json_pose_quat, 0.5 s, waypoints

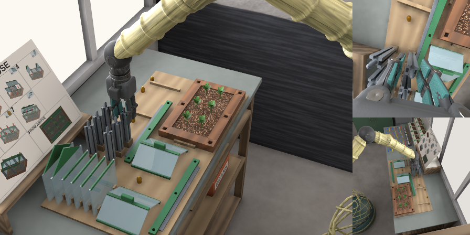R 845 -346 147, 0 0 -100, -89 46 0, 38. Camera 701 896 1188, -2 -76 -65, -100 3 -1
{"arm": {"position": [0.845, -0.346, 0.147], "rotation": [0.001, 0.521, -0.854, -0.002], "gripper": 0.038}}

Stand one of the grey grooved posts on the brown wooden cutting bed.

{"arm": {"position": [0.845, -0.346, 0.137], "gripper": 0.000}}
